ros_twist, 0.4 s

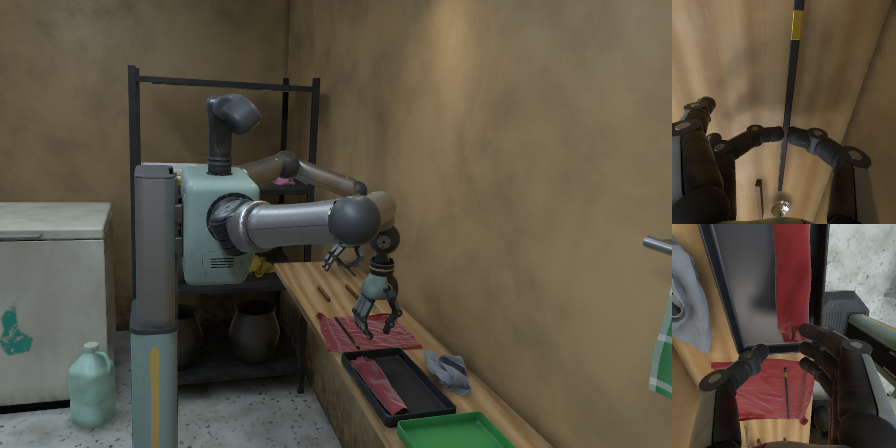R 413 -291 117, 0 0 -100, -100 -2 0, 34, tips 0 -27 145, 23 25 147, 0 25 147, -23 25 147. L 587 460 29, -8 0 -100, 100 -3 -8, 2, tips 0 12 128, 23 -82 143, 0 -7 130, -23 -83 143. Base. Camera -113 -1521 691, 30 93 -23, 95 -30 6

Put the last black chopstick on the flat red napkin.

right_twist: {linear: {x: 0.000, y: 0.000, z: 0.000}, angular: {x: 0.00, y: 0.00, z: 0.00}}
right_gripper: {position: 0.035}
right_thumb: {thumb_x: 0.000, thumb_y: 0.000, thumb_z: 0.000}
right_index: {index_x: 0.000, index_y: 0.000, index_z: 0.000}
right_middle: {middle_x: 0.000, middle_y: 0.000, middle_z: 0.000}
right_ring: {ring_x: 0.000, ring_y: 0.000, ring_z: 0.000}
left_twist: {linear: {x: -0.002, y: -0.007, z: 0.008}, angular: {x: 0.00, y: 0.00, z: 0.00}}
left_gripper: {position: 0.000}
left_thumb: {thumb_x: 0.000, thumb_y: 0.000, thumb_z: 0.000}
left_index: {index_x: 0.000, index_y: 0.000, index_z: 0.000}
left_middle: {middle_x: 0.000, middle_y: 0.000, middle_z: 0.000}
left_ring: {ring_x: 0.000, ring_y: 0.000, ring_z: 0.000}
cmd_vel: {linear: {x: 0.000, y: 0.000}, angular: {z: 0.000}}
